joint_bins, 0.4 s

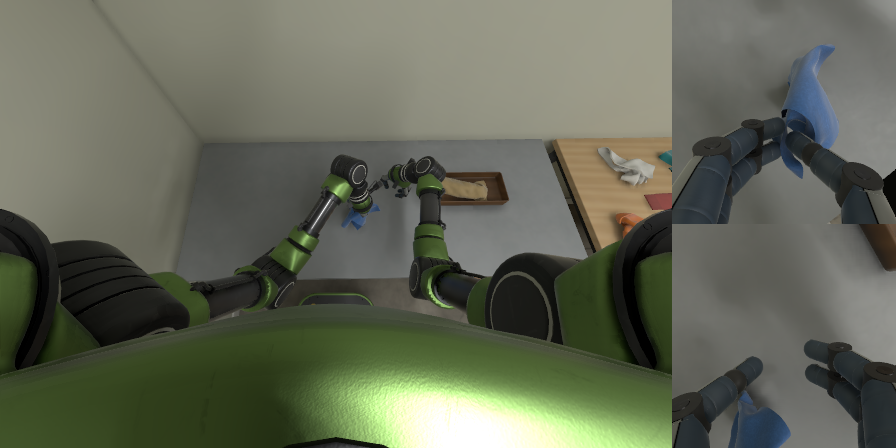R joints 9 9 79 40 -70 102, 574 -230 932, 11 0 -99, -51 -86 -6, 35, tips 0 -27 145, 12 25 147, -12 25 146. L joints -35 11 94 27 -105 71, 463 -71 1021, 30 1 -95, -80 -54 -26, 0, tips 0 10 146, 12 -8 147, -12 -8 147. Torso joints 822. Base. Head 0 69. Camera 90 -1 1802, 36 0 -93, 0 -100 0

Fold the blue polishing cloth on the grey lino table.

128 128 128 128 128 128 70 128 128 128 128 128 128 128 128 128 128 128 128 128 128 128 0 128 128 128 128 128 128 128 128 128 128 128 128 128 128 128
